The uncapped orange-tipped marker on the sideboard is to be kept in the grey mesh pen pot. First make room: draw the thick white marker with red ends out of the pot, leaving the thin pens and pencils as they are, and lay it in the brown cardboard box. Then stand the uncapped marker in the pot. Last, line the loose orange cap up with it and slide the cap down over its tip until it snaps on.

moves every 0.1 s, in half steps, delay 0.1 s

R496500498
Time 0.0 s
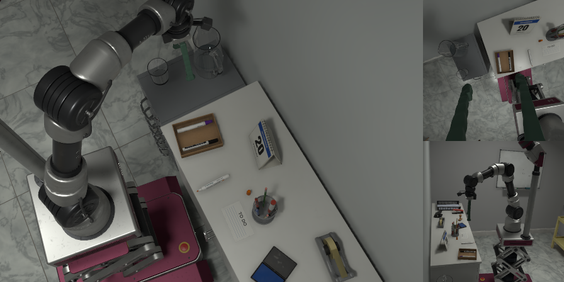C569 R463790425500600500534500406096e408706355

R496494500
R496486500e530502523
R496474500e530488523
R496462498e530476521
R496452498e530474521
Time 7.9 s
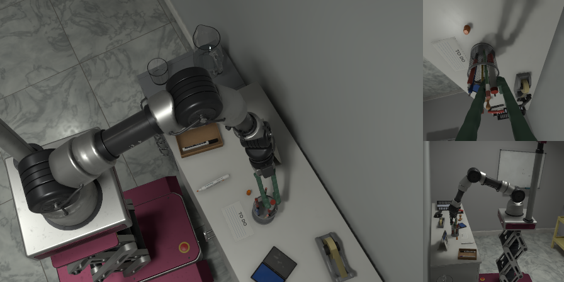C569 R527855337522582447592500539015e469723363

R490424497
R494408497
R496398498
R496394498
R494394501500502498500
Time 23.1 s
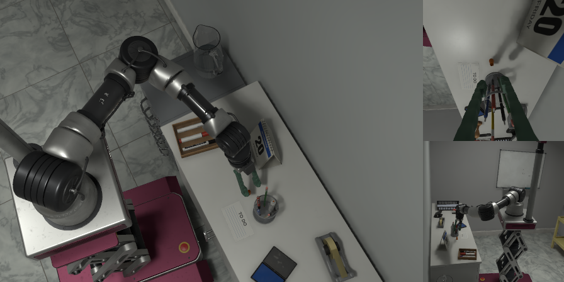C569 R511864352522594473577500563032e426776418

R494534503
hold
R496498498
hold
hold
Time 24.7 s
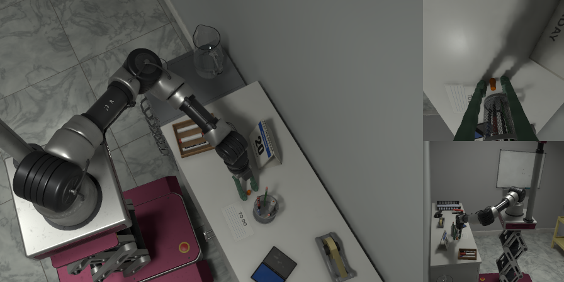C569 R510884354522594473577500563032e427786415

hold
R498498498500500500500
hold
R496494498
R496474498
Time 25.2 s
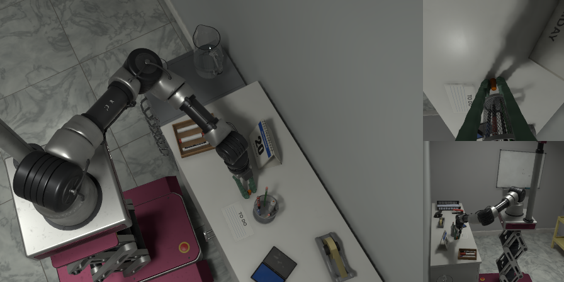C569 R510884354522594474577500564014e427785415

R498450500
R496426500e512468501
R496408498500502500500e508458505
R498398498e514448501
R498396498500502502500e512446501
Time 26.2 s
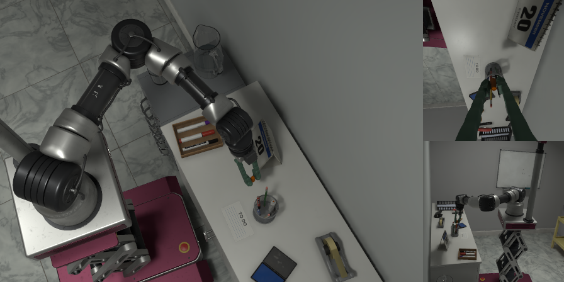C569 R513836351521594473580500560014e428755418

R566484443500508500500
R562508444
R547518457500502498500
R525532477
R507544493
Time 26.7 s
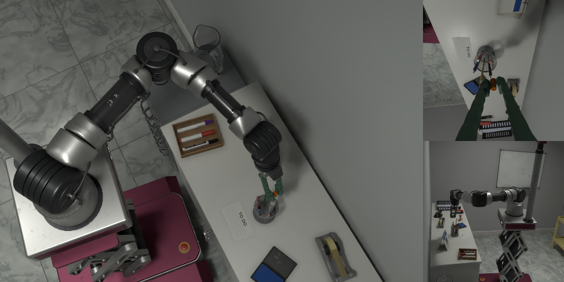C569 R528838339518594472583500556014e445757408

R500546498e518552486
R498542500
R496524500
R496506500
hold
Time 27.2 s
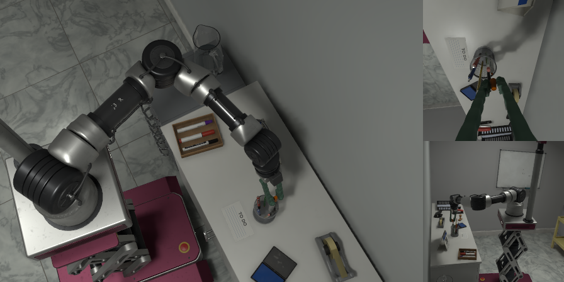C569 R528847339519594472583500556014e445763408

hold
R496510498
R494522497
R496524498
R496522498
R496518498
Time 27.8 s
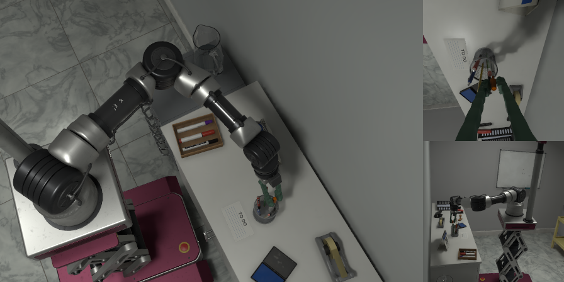C569 R528851339519594472583500556014e445765407

R498518500
R498518500
R498518500
R498516498e512536485
R498512498e512534485
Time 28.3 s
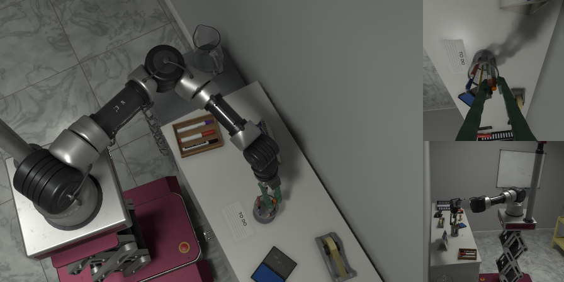C569 R528857339519594472583500556014e446768407

R496510498e514524485
Re514522485
R496504498
R496496500
R496490500
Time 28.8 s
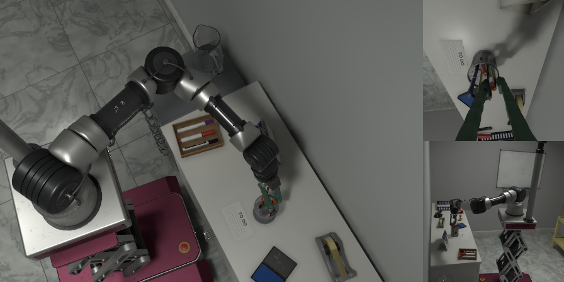C569 R528857339519594472583500556014e445770407

R496486500
R496488500
hold
hold
hold
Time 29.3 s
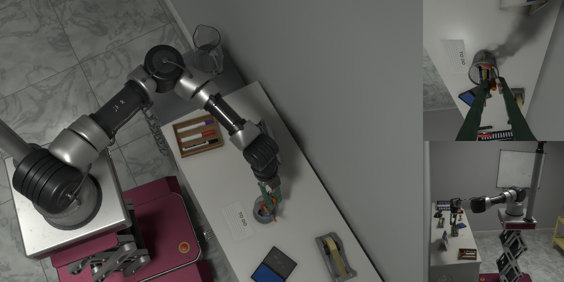C569 R527855339519594472583500556014e445768407

R498502498
R498506498
hold
R496500500500500500510
R496498500500500500508
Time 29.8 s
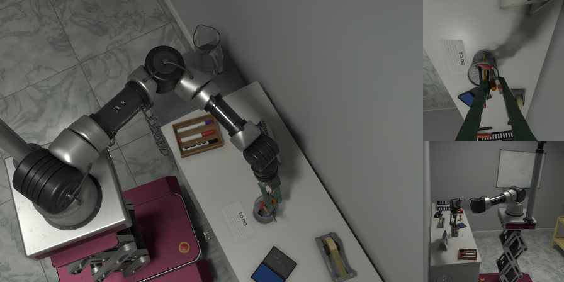C569 R528856339519594472583500556014e445769407

hold
hold
hold
hold
R498486498
R498474498
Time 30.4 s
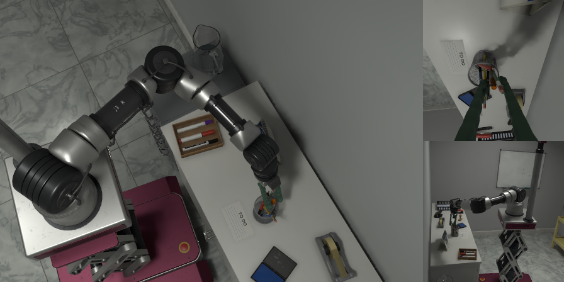C569 R528856339519594472583500556022e445769407

R496466500
R496464498500500498495
R498464484504502498500
R500466466508506499500
R500478448512510497500e549492457
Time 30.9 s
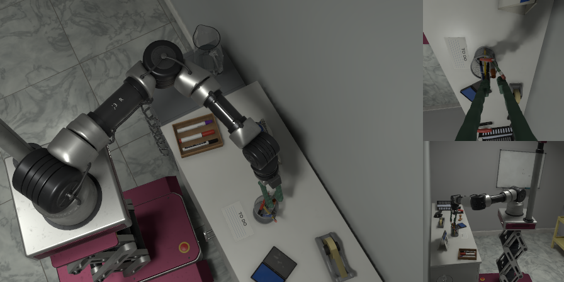C569 R527847337520594474583498555017e446763407

R499490436514510498500e558500446
R498502445512508497500
R498508462510506497500
R498504480
hold
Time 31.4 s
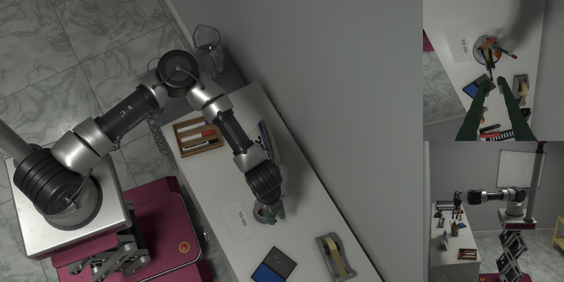C569 R528847324520596482587491549017e456758397

hold
hold
R496512498
R496526500500500502500
R496526500
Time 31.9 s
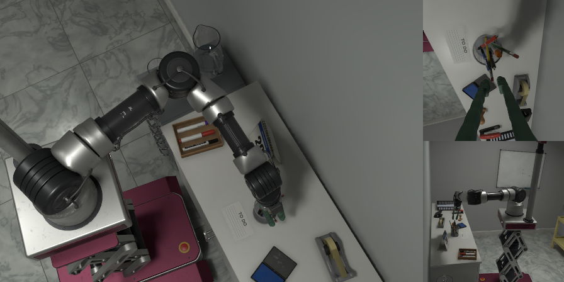C569 R528849324520596482587491549017e457758397

R498520500
R498516500
R496514500
R496508498
hold
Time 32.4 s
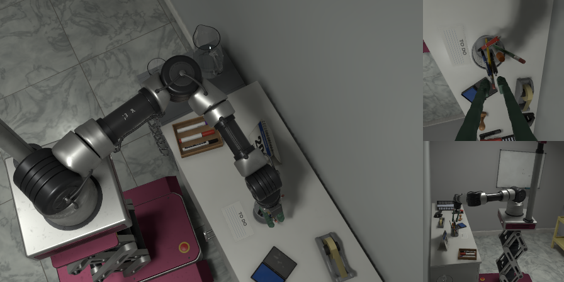C569 R528855324519597482587492549017e457762396

hold
R496498500500500500489
hold
hold
R498498498
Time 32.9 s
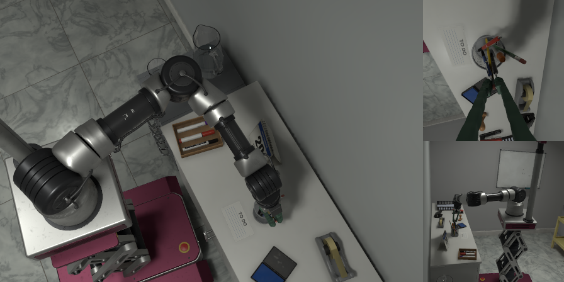C569 R528855324519597482587492549006e457762396

hold
R498492498494500499497
R500486498488498497500e491528509
R500484500484496496500e484538514
R498484500480498496500
R498482502479498494500
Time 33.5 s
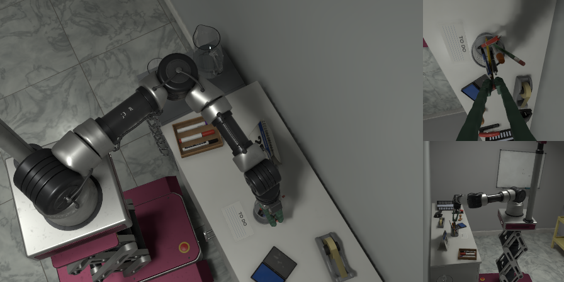C569 R528853324520595475586494550006e454765399

R494486503479498492500
R493486505479500490500
R493488505479500490500
R493490505481500490500
R495492506483500492500
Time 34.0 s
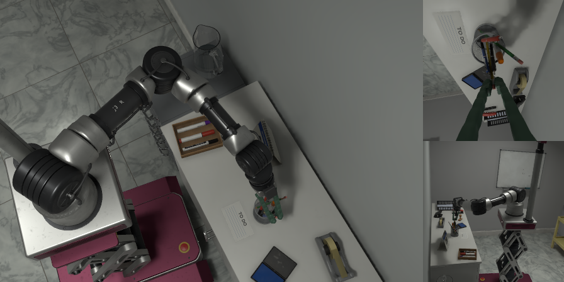C569 R528849325528586457586498552006e443772409

R496496502488500495500
R496498500
hold
hold
hold
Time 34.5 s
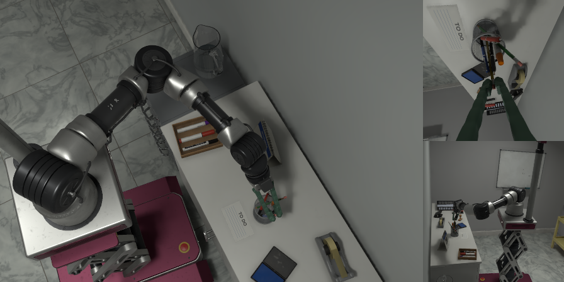C569 R527848326531581450586499552006e437777412

hold
R496498496
hold
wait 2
R496496500496500500500
R496494502492500497500
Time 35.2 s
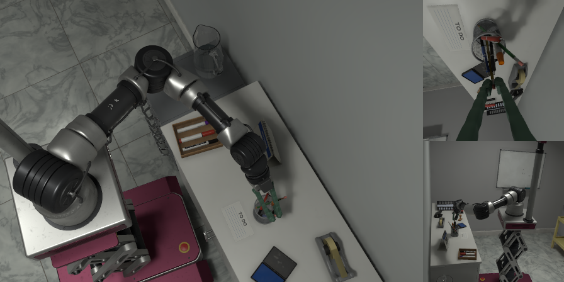C569 R527848326531581450586499552006e437777412

R496494504490500497500e492542495
R496496504492500497500
hold
R498498500498500500509
hold
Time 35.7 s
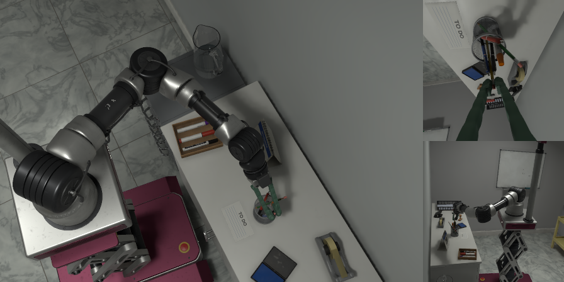C569 R527848327532577445586501552006e433782413

hold
hold
R496496498
R496484498
R498468500
R498458504502498504503
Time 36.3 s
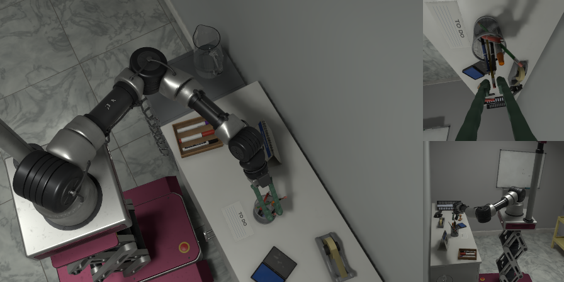C569 R527846327532576444586502552015e433781413

R495458512501496510503
R493474527497490526500
R493492544494484540500
R492500551493482544500e537506476
R492502551495482544500e539510472
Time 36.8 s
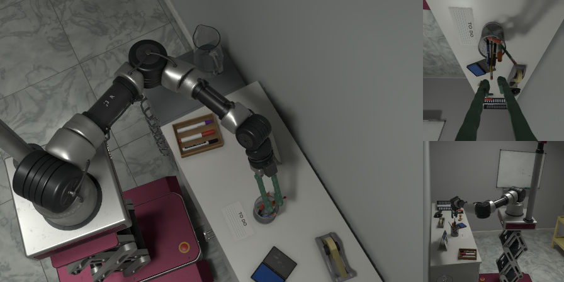C569 R526839333522580445580518558018e435773414

R491514547496486540500e546514467
R492526541496488534500
R493538531497490526500
R493544525498492518500
R494544521500494514500
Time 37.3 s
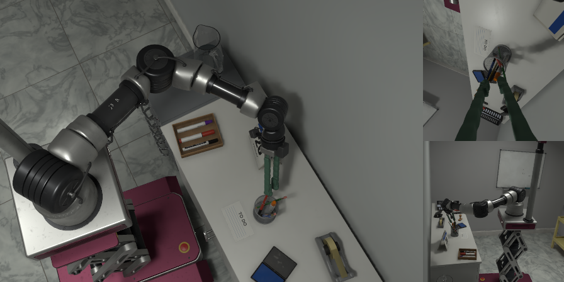C569 R525846346500581441559547565018e440776409

R494540519501496512500
R497524512
R498508502502498502500
hold
hold
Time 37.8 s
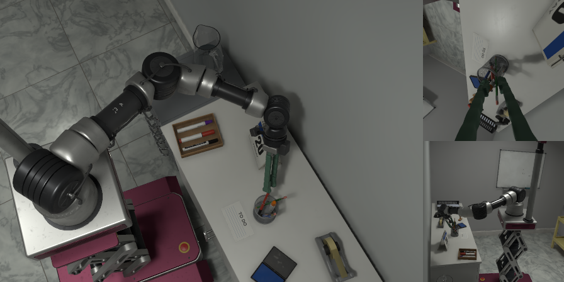C569 R524853350495581441553552567018e442779408

hold
hold
R498496500
hold
hold
hold
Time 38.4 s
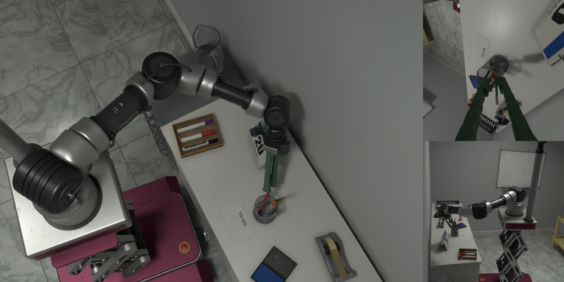C569 R524853350495581442553552567018e442779408

R493510493
R489524487498500500500
R490524485
R491518489
R491512491
R493510491
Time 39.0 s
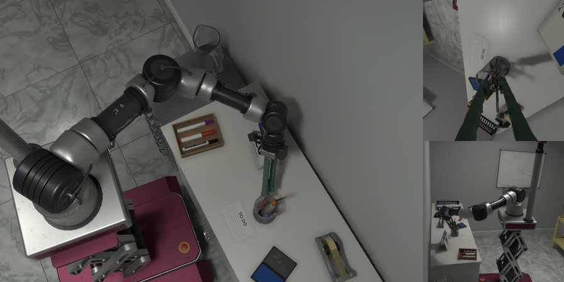C569 R523859347495580441553552567018e442782407

R495506493
hold
R498498500
R498498500500500500489
hold
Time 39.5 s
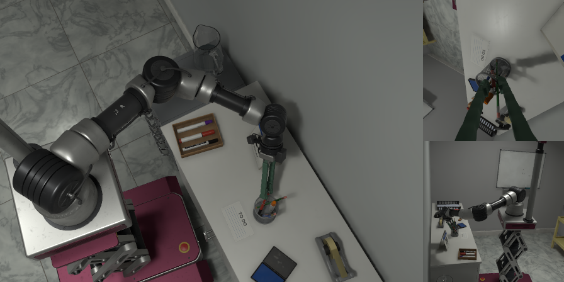C569 R522860346495580441553552567018e442783407

hold
hold
R496496500502500498500
R494492499505502492497
R490488497509504487500
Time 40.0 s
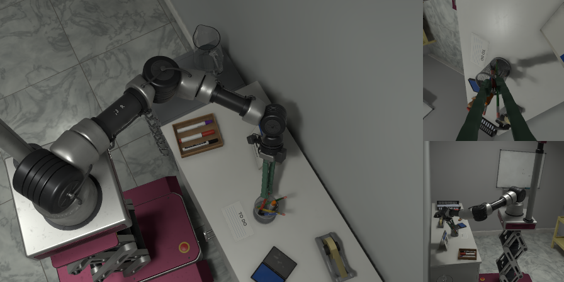C569 R522860346496581441554552567008e441783407

R484486496514506481500
R482486496516508478500
R481486492516508478500e495490506
R483488490518508480500
R483490486518508480500
